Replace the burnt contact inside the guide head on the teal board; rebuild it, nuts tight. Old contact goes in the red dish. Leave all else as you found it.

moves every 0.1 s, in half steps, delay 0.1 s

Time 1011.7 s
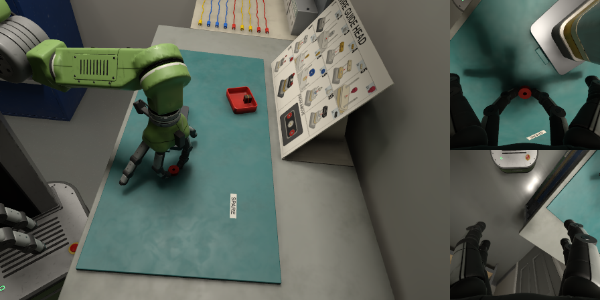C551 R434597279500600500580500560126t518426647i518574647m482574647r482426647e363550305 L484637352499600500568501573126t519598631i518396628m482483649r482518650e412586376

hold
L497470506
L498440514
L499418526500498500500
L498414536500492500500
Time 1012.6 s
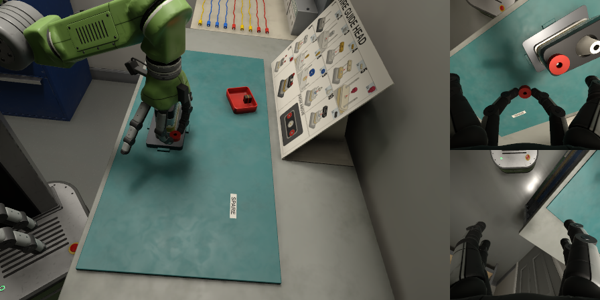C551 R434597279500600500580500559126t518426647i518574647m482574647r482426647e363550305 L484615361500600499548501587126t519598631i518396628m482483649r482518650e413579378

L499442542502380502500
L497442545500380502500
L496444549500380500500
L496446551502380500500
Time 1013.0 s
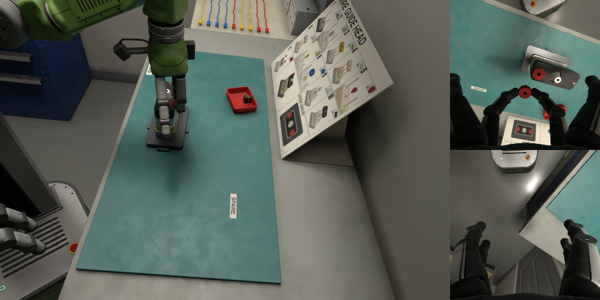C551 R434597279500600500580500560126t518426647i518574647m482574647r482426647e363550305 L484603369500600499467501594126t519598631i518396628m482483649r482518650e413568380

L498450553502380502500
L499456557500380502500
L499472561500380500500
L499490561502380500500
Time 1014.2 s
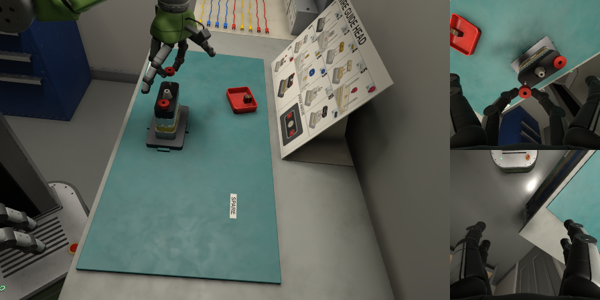C551 R434597279500600500580500559126t518426647i518574647m482574647r482426647e363550305 L484603392499600500434499425126t519598631i518396628m482483649r482518650e412566386

hold
L496510500
L496522500
L496522500
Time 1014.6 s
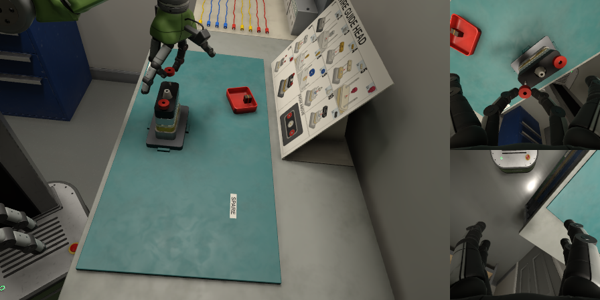C551 R434597279500600500580500560126t518426647i518574647m482574647r482426647e363550305 L484604392499600500433500426126t519598631i518396628m482483649r482518650e412567386

L496516500
L496512500
L496508500500508498500
L491504495500548498500
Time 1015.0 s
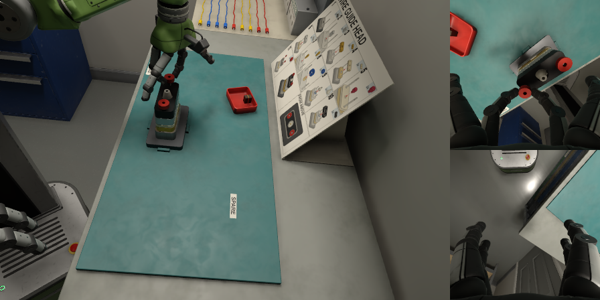C551 R434597279500600500580500560126t518426647i518574647m482574647r482426647e363550305 L484609392499600500433499426126t519598631i518396628m482483649r482518650e411570386

L485500492500592500500
Re502502500 L479500492500616500500e479476496
L477500497498622500500
L478500501498622500500
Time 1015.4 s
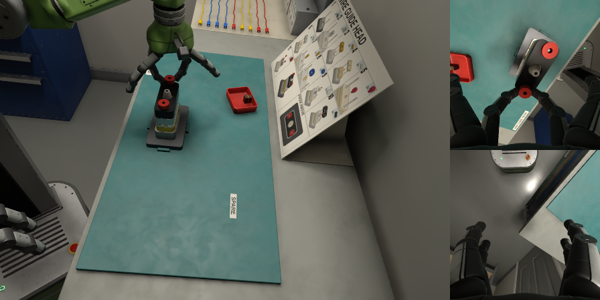C551 R434597279499600500580500559126t518426647i518574647m482574647r482426647e363550305 L482609391500600500404500472126t519598631i518396628m482483649r482518650e408568385

L478500505500620500500
L479500509500620500500
L481500512500620500500e486496502
L486500516500620500500e492504501
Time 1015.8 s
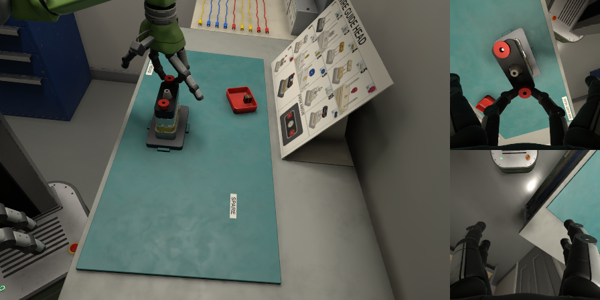C551 R434597279500600500580500559126t518426647i518574647m482574647r482426647e363550305 L478609391500600500418500557126t519598631i518396628m482483650r482518650e403563385

L488500518500620500500e496504502
L492500519500620500500e500500502
L496500519500620500500e504500504
L500500518500620500500e508500503
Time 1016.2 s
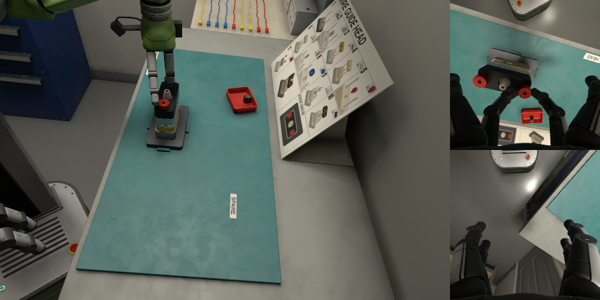C551 R434597279500600500580500560126t518426647i518574647m482574647r482426647e363551305 L476609395500600500492500600126t519598631i518396628m482483650r482518650e401564385

L504500518500620500500e513498505
L508500517500622500500e515498504
L510500513500622500500e517498504
L513498509502620500500e517498504
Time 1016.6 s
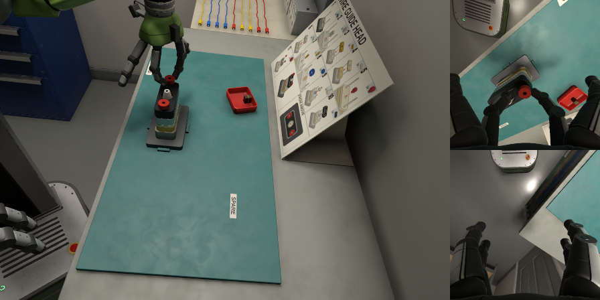C551 R434597279500600500580500560126t518426647i518574647m482574647r482426647e363551305 L477609399500600499572501569126t519598631i518396628m482483650r482518650e403564386

L515498506502620498500e516496502
L514500502500622498500e516498502
L514500498500622500500e516496502
L513500494500620500500e516496500
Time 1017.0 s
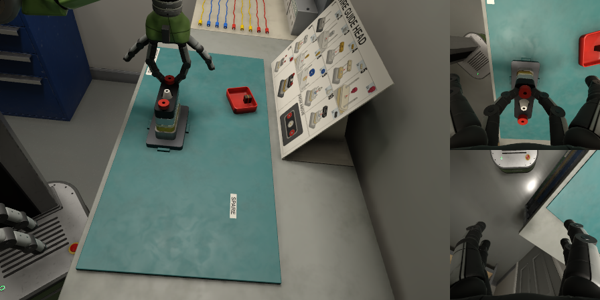C551 R434597279500600500580500559126t518426647i518574647m482574647r482426647e363551305 L481609400500600500599500488126t519598631i518396628m482483649r482518650e407563387

L513498490500620498500e514498500
Re502502500 L509498487500620498500e510496499
L506498485500620498500e508500497
L502500484500622500500
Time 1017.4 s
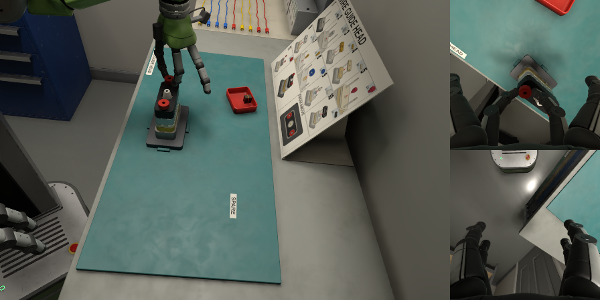C551 R434597279500600500580500560126t518426647i518574647m482574647r482426647e363551305 L484609398499600500554500416126t519598631i518396628m482483649r482518650e410562387

L498500484500614500500
L497498490500572500500e500494498
Le502504500
L496498500498504498500
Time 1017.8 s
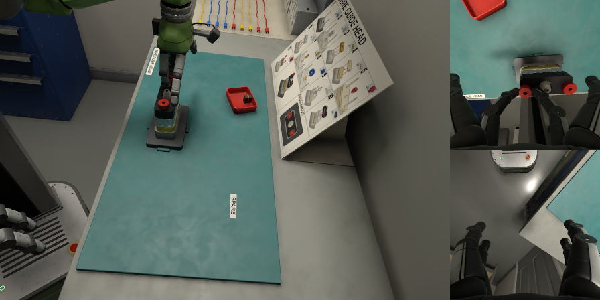C551 R434597279500600500580500560126t518426647i518574647m482574647r482426647e363551305 L485609395499600500482500402126t519598631i518396628m482483649r482518650e410560386

hold
L496500500500500500500
hold
Lm500496500r500502500
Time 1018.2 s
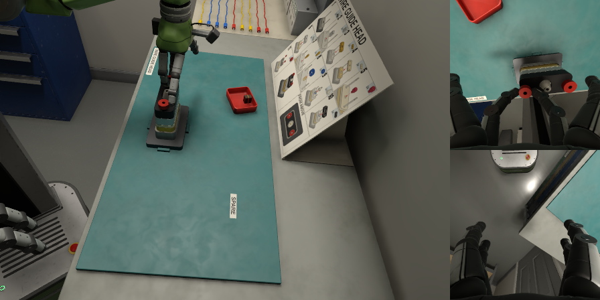C551 R434597279500600500580500560126t518426647i518574647m482574647r482426647e363551305 L485609394500600500481500402126t519598631i518396628m482483649r482518650e410561386

Lm500493500r500504500
Lm500491500r500505500
Lm500495500r500503500
Lm500500499r500501499
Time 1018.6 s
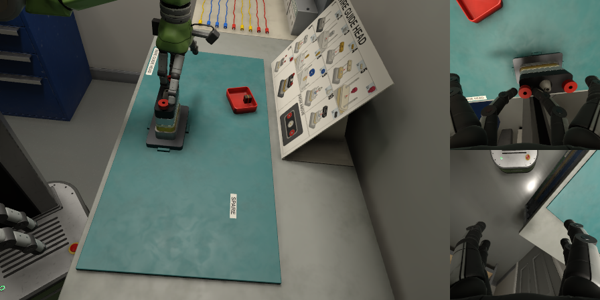C551 R434597279500600500580500560126t518426647i518574647m482574647r482426647e363551305 L485610395499600500481500402126t519598631i518396628m482477649r482522650e410561386

Lm500502498r500500497
hold
hold
Lm500500499
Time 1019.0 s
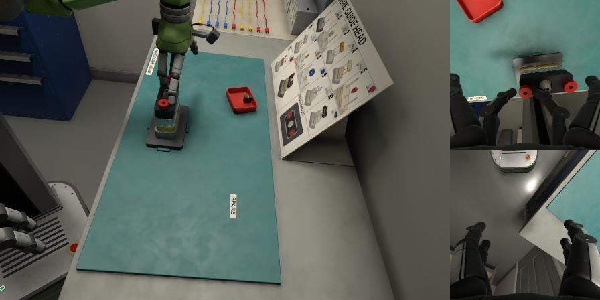C551 R434597279500600500580500560126t518426647i518574647m482574647r482426647e363551305 L485610395499600500481500402126t519598631i518396628m482477648r482522648e410561386

hold
Lr500500499
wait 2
L497494506500460500500
L498490514500418500500
L496490519500392500500
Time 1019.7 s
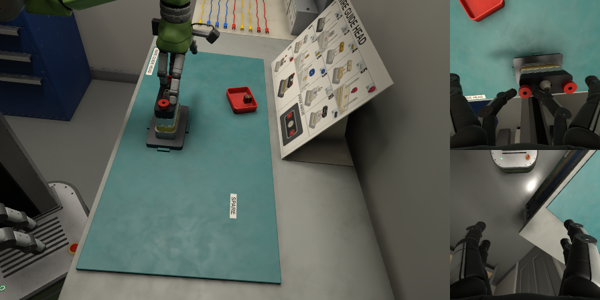C551 R434597279500600500580500560126t518426647i518574647m482574647r482426647e363551305 L485609395499600500491500400126t519598631i518396628m482478647r482522646e410561386

L492494517500384500500
L485496514500380500500
L483498512502380500500
L481498510502380502500
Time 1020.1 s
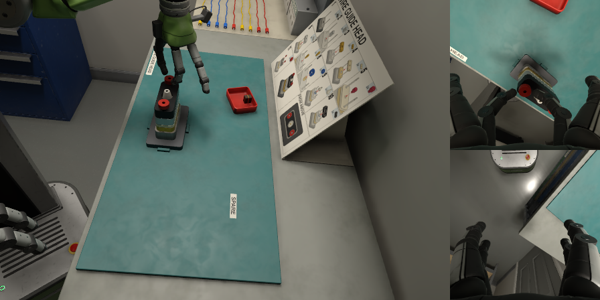C551 R434597279500600500580500560126t518426647i518574647m482574647r482426647e363551305 L484608398500600499567500426126t519598631i518396628m482478647r482522646e410565387

L479498507500380502500e492508499
L478500503500380500500e486500498
L480500498500382500500e485498496
L479500494500380500500e487500495
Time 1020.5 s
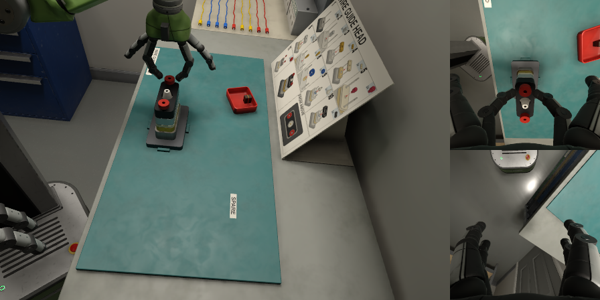C551 R434597279500600500580500559126t518426647i518574647m482574647r482426647e363551305 L480608400500600500600500504126t519598631i518396628m482478647r482522646e408567387

L481498490500380500500e487500495
L484500486500380502500e489500495
L488500483500380502500e493500495
L492498483500380500500e496500496
